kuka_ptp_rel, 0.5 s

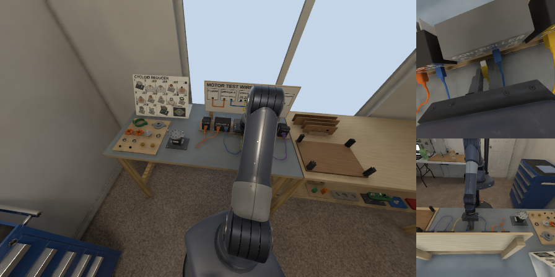R joints 31 59 74 6 21 -9, 593 -315 53, 39 -19 -90, -46 -89 -1, 14. Torso joints 538. Base. Camera 16 126 762, 63 -23 -74, -33 -94 0

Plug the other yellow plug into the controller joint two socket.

PTP_REL {A1 -0.26, A2 1.22, A3 -3.04, A4 -0.75, A5 1.79, A6 1.00}
GRIP(0.0)
